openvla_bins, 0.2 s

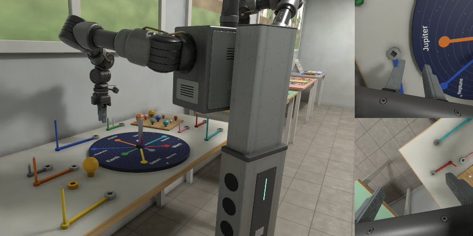R 353 -332 1552, -4 96 26, -81 13 -58, 110. L -360 6 1311, -3 97 26, 60 22 -77, 32. Base. Camera 469, 3 -96 -26

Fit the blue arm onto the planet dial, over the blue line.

128 128 128 128 128 128 255 95 149 130 129 93 119 74 128 128 128
